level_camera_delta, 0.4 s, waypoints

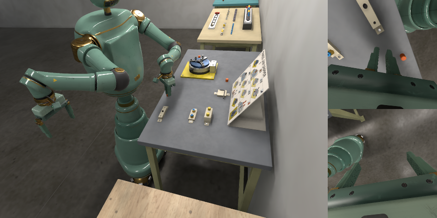R -476 531 602, 0 100 0, -44 0 -90, 110. L -43 716 1032, -1 100 1, -49 -1 87, 17. Base. Camera 805, -6 63 77, 100 10 0

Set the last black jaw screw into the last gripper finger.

R500500500500500500500 L460535410499500500500 B500500500
